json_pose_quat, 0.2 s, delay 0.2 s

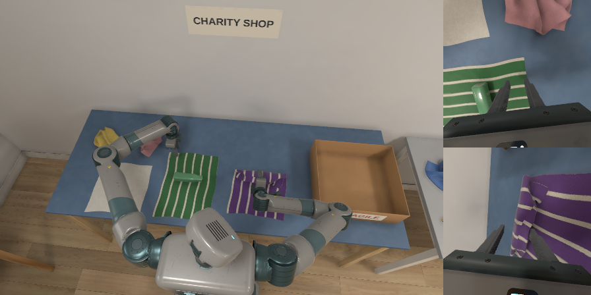R 564 -187 891, 77 0 -63, -63 -1 -77, 71. L 685 289 903, 0 0 -100, 100 0 0, 39. Base. Camera -100 -79 2245, 53 7 -85, 11 -99 -2
{"right": {"position": [0.564, -0.187, 0.891], "rotation": [0.302, -0.641, 0.637, -0.304], "gripper": 0.071}, "left": {"position": [0.685, 0.289, 0.903], "rotation": [0.000, 0.706, 0.708, 0.003], "gripper": 0.039}, "base": [0.000, 0.000, 0.000]}

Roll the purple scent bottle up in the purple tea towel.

{"right": {"position": [0.564, -0.188, 0.896], "rotation": [0.218, -0.675, 0.671, -0.216], "gripper": 0.074}}
